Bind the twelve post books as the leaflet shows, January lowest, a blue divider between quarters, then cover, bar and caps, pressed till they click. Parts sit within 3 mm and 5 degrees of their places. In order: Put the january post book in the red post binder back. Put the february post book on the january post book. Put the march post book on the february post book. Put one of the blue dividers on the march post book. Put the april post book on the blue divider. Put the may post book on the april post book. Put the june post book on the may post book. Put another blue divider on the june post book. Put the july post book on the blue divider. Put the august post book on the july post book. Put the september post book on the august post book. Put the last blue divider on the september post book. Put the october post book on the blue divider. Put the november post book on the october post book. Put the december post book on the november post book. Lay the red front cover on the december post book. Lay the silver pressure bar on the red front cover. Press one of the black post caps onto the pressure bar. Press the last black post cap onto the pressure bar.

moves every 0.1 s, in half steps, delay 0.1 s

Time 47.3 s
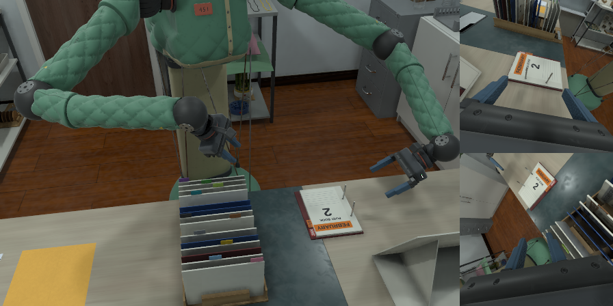C538 R497680484548583528474544414039e352645515 L611721495416554490488500599110e644659624

R451496430476476519500
R452500428476476519500
R451504422476474519500
R450506414476474519500
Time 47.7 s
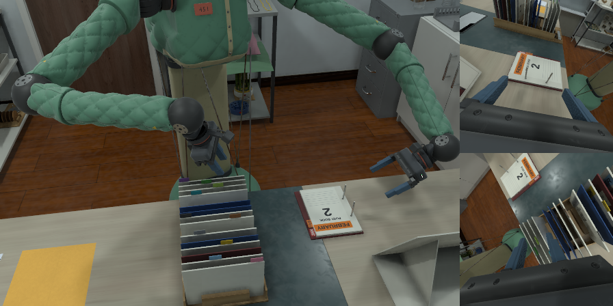C538 R487680470533592521486527405039e354639512 L611721495416554490488500599110e644659624

R447512408476474519500
R446516407478476518500e528486482
R447522402479480516500e530488482
R450528404483482513500e531494484
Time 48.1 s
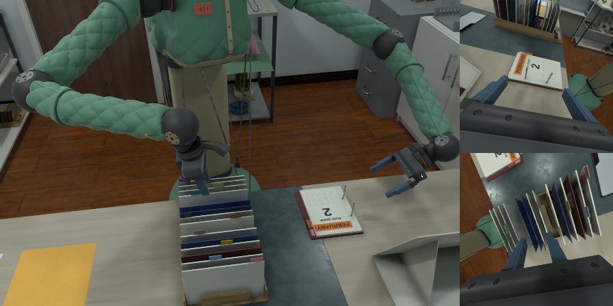C538 R476683451518598510502510401039e357635509 L611721495416554490488500599110e644659624

R454532411486486510500
R462534425489492507500
R470532442493496504500
R481528459
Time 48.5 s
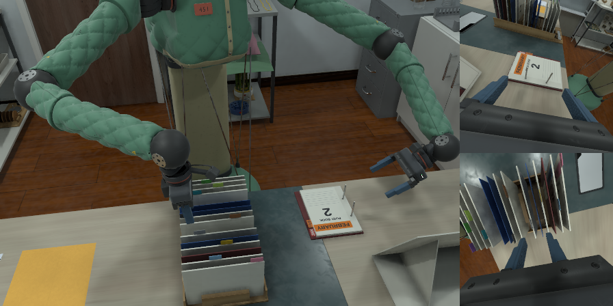C538 R467689432510599503511502401039e360634508 L610721495417554490488500599110e644659624

R490520476498498501500
R493512489
R495506497498500501500
hold
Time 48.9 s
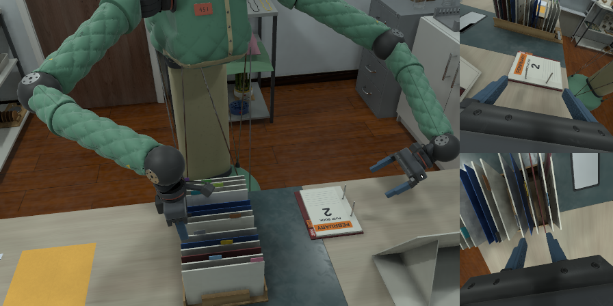C538 R464694426509600502513500401039e361635507 L610721495417554490488500599110e644659624

hold
hold
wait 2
R501498504
hold
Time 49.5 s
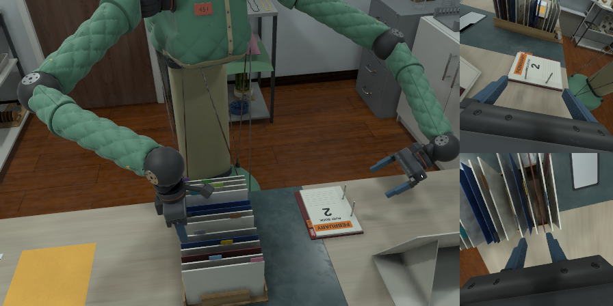C538 R464695426509600501513500401039e361635507 L610721495416554490488500599110e644659624

hold
hold
R501506502500500500471
R503516503
R505530505
